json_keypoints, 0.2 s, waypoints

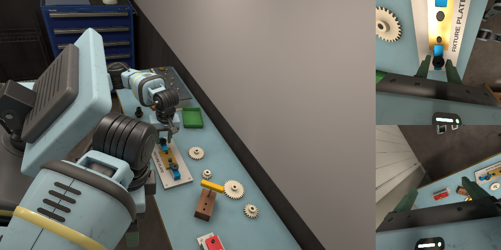R 377 -210 309, 0 0 -100, 0 100 0, 110. L 502 217 59, 0 0 -100, -100 -2 0, 37. Base. Camera 390 -459 777, 22 71 -67, 98 -19 11
{"right": {"points": [377.3, -210.5, 428.7, 377.3, -275.5, 308.7, 377.4, -145.5, 308.7]}, "left": {"points": [502.3, 216.7, 178.7, 473.3, 215.9, 58.8, 530.7, 217.3, 58.7]}, "base": [0.0, 0.0, 0.000]}

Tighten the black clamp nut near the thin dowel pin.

{"right": {"points": [377.4, -210.4, 428.6, 377.4, -275.4, 308.7, 377.5, -145.4, 308.6]}, "left": {"points": [502.4, 217.0, 178.9, 476.9, 203.1, 59.0, 527.3, 230.4, 58.8]}, "base": [-0.1, 0.1, 0.000]}
